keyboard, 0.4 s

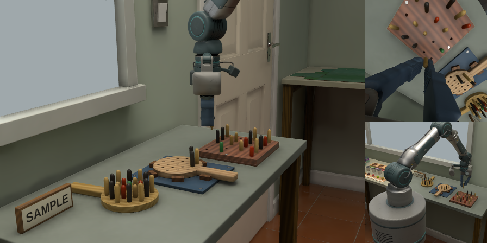R 60 290 1142, -1 100 0, -7 0 -100, 8. Base. Camera 1200, 0 25 97, 100 2 0

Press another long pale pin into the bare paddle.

> a26 r7 s70 q3 x8
